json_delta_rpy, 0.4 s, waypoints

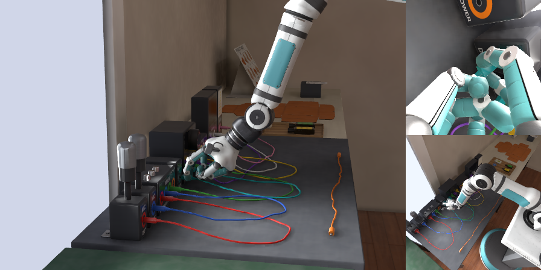R 741 113 32, 69 2 -72, 19 -97 16, 25, tips 0 17 120, 20 -8 144, 12 21 145, 15 -14 99, 23 8 76. Base. Camera 406 1730 519, 18 -96 -21, -98 -19 0

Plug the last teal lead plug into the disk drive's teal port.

{"arm": {"position": {"x": 1.1, "y": 0.9, "z": -0.2}, "rotation": {"roll": 0.0, "pitch": 0.1, "yaw": 0.3}, "grip": 0.25, "thumb": {"thumb_x": 0.0, "thumb_y": 11.0, "thumb_z": -19.6}, "index": {"index_x": 11.3, "index_y": -3.4, "index_z": -2.2}, "middle": {"middle_x": 6.7, "middle_y": 8.9, "middle_z": -2.3}, "ring": {"ring_x": -2.7, "ring_y": -3.5, "ring_z": -5.1}, "little": {"little_x": -2.8, "little_y": -1.0, "little_z": 17.2}}, "base": {"forward": -0.1, "left": 0.0, "turn_left": 0.0}}
